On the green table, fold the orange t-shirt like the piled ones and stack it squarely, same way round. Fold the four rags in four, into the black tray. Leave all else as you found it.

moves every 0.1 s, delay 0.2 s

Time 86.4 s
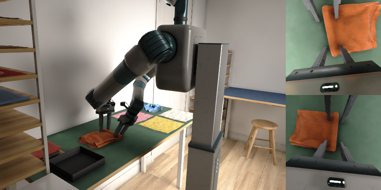C514 R462649583455586524562511578053e502559645 L438650601497599488438489422053e444570525

hold
R500500498500500500493 L500499498499500500492
R499500497499500501487 L499499497499500501486
R498500496498500501500e498498500 L498499496498500501500
R498499495498500502493e496496499 L498499495498500501493
R497499495498500502500e492492498 L497499495498500502500
R497499495498500501494e490490497 L497499495498500502494
R497499495498500501500e489489497 L497499494498500502500
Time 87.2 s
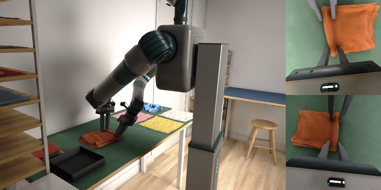C514 R462649583454586523562513578033e502559645 L438650600496599487438487422032e444570525

R497499495498500501493e488488496 L497499494498500502493
R497499495498500502500e487487495 L497499494
R498499495498500502494e486486494 L497500495498500502493
R497499495498500502500e485485494 L496500494498500502500
R497499494498500502492e484485493 L497500495498500502492
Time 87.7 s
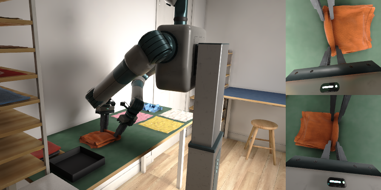C514 R460649581452585521562516577020e498555643 L437650599494599484438484423020e444569526

R497500494498500501492e484485492 L496500494498500502492
R497500494498500501495e484485491 L497500494498500502495
Re488487494 L497500495498500501495
L498501496499500501495
R501500498499500500500
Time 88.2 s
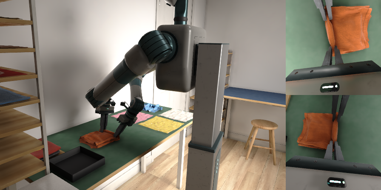C514 R459648580450584519561520577008e492550640 L435649598492598482439480423010e444569526

hold
hold
R501501499
hold
hold
